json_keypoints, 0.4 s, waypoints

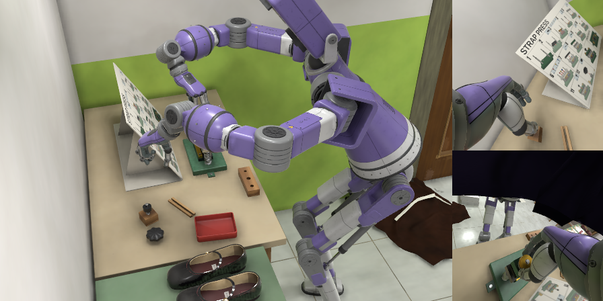R 501 -109 159, 0 1 -100, -76 65 1, 26, tips 15 25 124, 24 66 126, 6 67 126, -10 40 66. L 600 219 183, 0 0 -100, -94 34 0, 43, tips 15 -18 124, 23 -76 125, 6 -76 125, -10 -40 66. Base. Camera 335 1490 1155, 4 -80 -59, -100 -2 -3
{"right": {"points": [501.1, -110.0, 278.6, 518.3, -123.9, 158.4, 482.9, -93.8, 158.8], "thumb": [15.1, 25.2, 124.4], "index": [24.0, 66.4, 125.5], "middle": [5.8, 66.9, 125.6], "ring": [-9.9, 40.4, 65.9]}, "left": {"points": [600.2, 219.2, 302.7, 570.4, 230.2, 182.8, 629.8, 208.6, 182.7], "thumb": [15.4, -17.5, 124.2], "index": [23.2, -75.6, 124.9], "middle": [5.9, -75.9, 125.3], "ring": [-9.9, -40.4, 66.0]}, "base": [0.0, 0.0, 0.000]}

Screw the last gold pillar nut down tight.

{"right": {"points": [501.5, -108.3, 277.7, 506.0, -122.5, 157.8, 495.8, -94.8, 157.7], "thumb": [16.4, 38.8, 121.3], "index": [22.7, 59.3, 124.2], "middle": [5.9, 60.0, 123.3], "ring": [-9.9, 40.4, 63.4]}, "left": {"points": [600.3, 219.5, 302.6, 570.5, 230.5, 182.7, 629.9, 208.9, 182.6], "thumb": [15.1, -17.3, 124.2], "index": [23.2, -75.7, 124.9], "middle": [5.8, -75.9, 125.2], "ring": [-9.9, -40.4, 66.1]}}
